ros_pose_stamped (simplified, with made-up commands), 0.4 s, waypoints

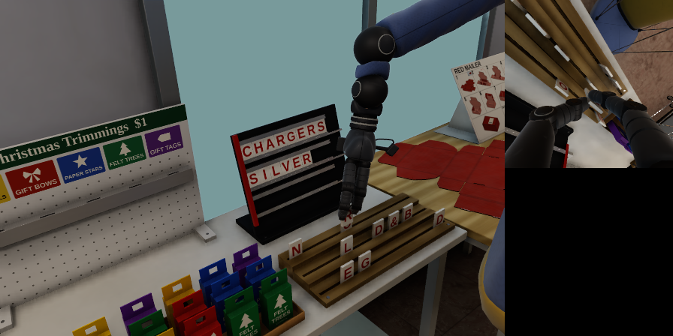R 548 -186 126, -3 31 -95, -59 76 27, 22, tips 0 -9 176, 15 8 177, -15 62 178. Camera 78 490 627, 69 -58 -43, -67 -74 -9
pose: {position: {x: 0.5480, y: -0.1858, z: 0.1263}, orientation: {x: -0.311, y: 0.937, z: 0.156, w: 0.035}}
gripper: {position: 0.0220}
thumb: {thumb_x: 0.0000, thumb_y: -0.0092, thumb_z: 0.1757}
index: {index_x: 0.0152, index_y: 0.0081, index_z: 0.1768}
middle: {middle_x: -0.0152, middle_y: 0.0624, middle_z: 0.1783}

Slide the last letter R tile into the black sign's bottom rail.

pose: {position: {x: 0.5978, y: -0.3221, z: 0.1246}, orientation: {x: -0.294, y: 0.936, z: 0.195, w: 0.012}}
gripper: {position: 0.0071}
thumb: {thumb_x: 0.0000, thumb_y: 0.0014, thumb_z: 0.1712}
index: {index_x: 0.0152, index_y: -0.0097, index_z: 0.1679}
middle: {middle_x: -0.0152, middle_y: 0.0621, middle_z: 0.1784}
